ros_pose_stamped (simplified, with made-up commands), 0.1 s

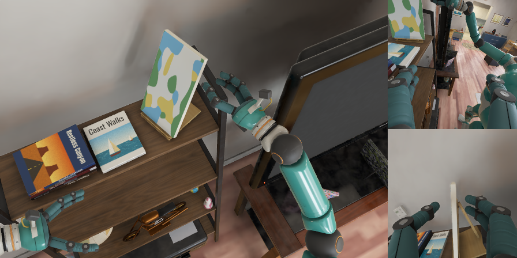R 660 -35 1472, 69 72 10, 68 -59 -45, 48, tips 0 -33 146, 12 32 147, -12 32 147. L 346 276 1320, 36 -87 -34, -89 -43 15, 126, tips 0 75 145, 12 -74 147, -12 -74 147. Camera 122 -4 2235, 47 2 -88, 4 -100 0
right_pose: {position: {x: 0.6596, y: -0.0351, z: 1.4716}, orientation: {x: -0.660, y: -0.113, z: -0.598, w: 0.440}}
right_gripper: {position: 0.0480}
right_thumb: {thumb_x: 0.0000, thumb_y: -0.0333, thumb_z: 0.1457}
right_index: {index_x: 0.0115, index_y: 0.0319, index_z: 0.1466}
right_middle: {middle_x: -0.0115, middle_y: 0.0319, middle_z: 0.1466}
left_pose: {position: {x: 0.3460, y: 0.2758, z: 1.3196}, orientation: {x: 0.716, y: -0.398, z: 0.449, w: 0.357}}
left_gripper: {position: 0.1261}
left_thumb: {thumb_x: 0.0000, thumb_y: 0.0751, thumb_z: 0.1454}
left_index: {index_x: 0.0115, index_y: -0.0741, index_z: 0.1465}
left_middle: {middle_x: -0.0115, middle_y: -0.0741, middle_z: 0.1465}

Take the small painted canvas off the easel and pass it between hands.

right_pose: {position: {x: 0.6630, y: -0.0315, z: 1.4716}, orientation: {x: -0.660, y: -0.113, z: -0.598, w: 0.440}}
right_gripper: {position: 0.0384}
right_thumb: {thumb_x: 0.0000, thumb_y: -0.0248, thumb_z: 0.1442}
right_index: {index_x: 0.0115, index_y: 0.0259, index_z: 0.1456}
right_middle: {middle_x: -0.0115, middle_y: 0.0259, middle_z: 0.1456}
left_pose: {position: {x: 0.3459, y: 0.2759, z: 1.3196}, orientation: {x: 0.716, y: -0.398, z: 0.449, w: 0.357}}
